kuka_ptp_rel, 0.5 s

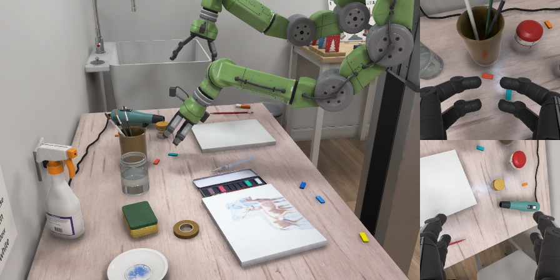R joints 0 -16 79 59 138 130 139, 560 -172 243, 31 10 -95, 95 -8 30, 126, tips 18 -74 147, 18 74 147, -18 74 147, -18 -74 147. L joints -15 -6 35 72 148 76 -99, 623 93 81, 62 1 -79, -6 -100 -6, 24, tips 18 20 131, 18 -19 130, -18 -19 130, -18 20 131. Torso joints 720. Base. Camera 486 1205 592, 1 -91 -42, -100 -1 0

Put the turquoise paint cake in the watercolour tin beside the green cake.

R: PTP_REL {A1 -0.01, A2 -0.05, A3 0.03, A4 0.04, A5 -0.02, A6 0.02, A7 -0.01}
L: PTP_REL {A1 -3.16, A2 5.69, A3 -5.32, A4 -5.72, A5 2.51, A6 -8.75, A7 7.35}
L: GRIP(23.9)
